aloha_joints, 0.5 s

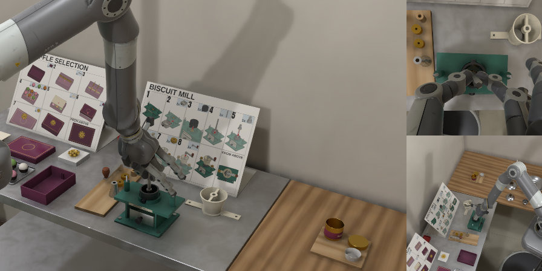R joints 23 56 23 114 49 -18 22, 635 -1 156, 41 5 -91, 23 -97 5, 3, tips 0 -14 175, 30 95 176, 0 12 178, -30 94 176. Torso joints 990. Base. Camera -401 -1051 1084, 68 56 -47, 66 -75 6
[0.397, 0.975, 0.408, 1.991, 0.850, -0.320, 0.386, 0.02, 0.000, -0.014, 0.175, 0.030, 0.095, 0.176, 0.000, 0.012, 0.178, -0.030, 0.094, 0.176, 0.990, 0.000, 0.000, 0.000]

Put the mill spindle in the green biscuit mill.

[0.417, 1.039, 0.425, 1.967, 0.816, -0.361, 0.408, 0.00, 0.000, 0.000, 0.170, 0.030, 0.095, 0.176, 0.000, -0.010, 0.168, -0.030, 0.094, 0.176, 0.990, 0.000, 0.000, 0.000]
